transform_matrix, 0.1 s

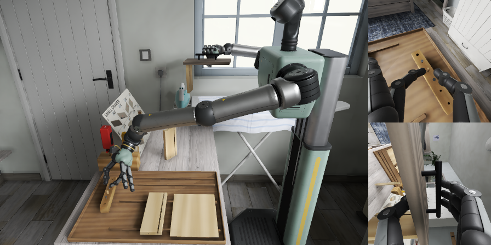R 377 -343 457, 28 96 -1, 2 1 100, 47, tips 0 -35 145, 23 30 146, 0 30 146, -23 30 146. L 800 297 78, 38 67 -64, 87 -50 0, 15, tips 0 17 145, 23 -102 130, 0 -16 146, -23 -103 129. Base. Camera 453 1106 725, 4 -91 -42, -100 -4 -2
right matrix: -0.961 0.024 0.277 0.377 0.277 0.008 0.961 -0.343 0.021 1.000 -0.015 0.457; gripper: 0.047; thumb: 0.000 -0.035 0.145; index: 0.023 0.030 0.146; middle: 0.000 0.030 0.146; ring: -0.023 0.030 0.146
left matrix: 0.320 0.866 0.383 0.800 0.550 -0.499 0.670 0.297 0.772 -0.004 -0.636 0.078; gripper: 0.015; thumb: 0.000 0.017 0.145; index: 0.023 -0.102 0.130; middle: 0.000 -0.016 0.146; ring: -0.023 -0.103 0.129
base: 0.000 0.000 0.000

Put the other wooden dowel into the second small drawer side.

right matrix: -0.961 0.020 0.277 0.377 0.277 0.008 0.961 -0.342 0.016 1.000 -0.013 0.458; gripper: 0.033; thumb: 0.000 0.003 0.130; index: 0.023 0.011 0.142; middle: 0.000 0.010 0.140; ring: -0.023 0.011 0.142
left matrix: 0.324 0.867 0.379 0.800 0.555 -0.499 0.666 0.301 0.766 -0.006 -0.643 0.070; gripper: 0.016; index: 0.023 -0.103 0.129; middle: 0.000 -0.016 0.147
